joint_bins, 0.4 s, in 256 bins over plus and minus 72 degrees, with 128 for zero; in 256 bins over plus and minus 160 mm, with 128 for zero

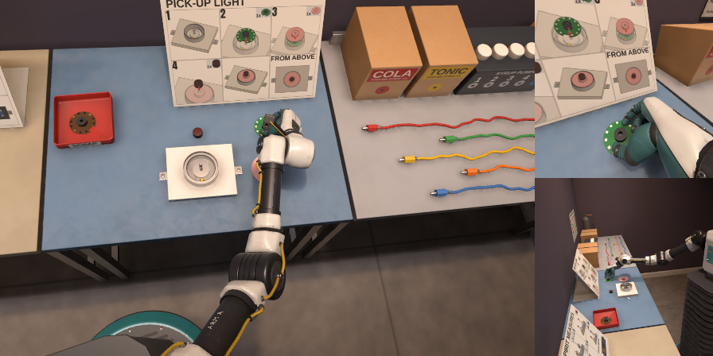R joints 33 41 54 45 -44 35, 588 -590 19, 44 37 -81, 64 -77 0, 21, tips 15 22 124, 15 72 125, 6 43 74, -10 40 66, -21 39 60. Torso joints 365. Base. Camera 82 -281 1075, 31 -22 -92, -32 -94 12

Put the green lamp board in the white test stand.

128 128 127 128 128 127 50 128 130 128 128 125 128 128 128 128 128 128 128 128 128 128 128 128 128 128
